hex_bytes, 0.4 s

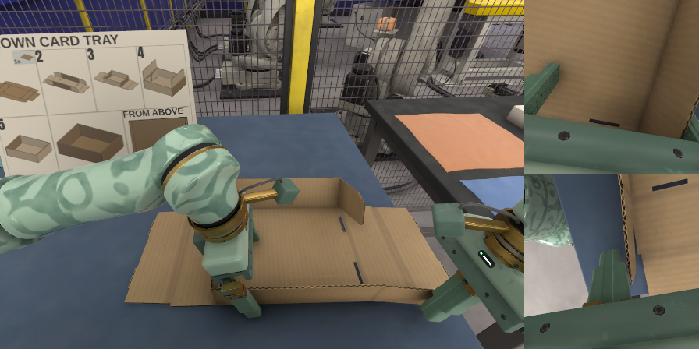R 220 342 141, -28 96 -5, -5 4 100, 0. L -16 367 211, 26 97 3, 3 2 -100, 110. Base. Head -3 40. Camera 383, 0 64 77, 100 0 0

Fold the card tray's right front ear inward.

8349E281978C8757E9FEE8008008008008008000008018007FD800800
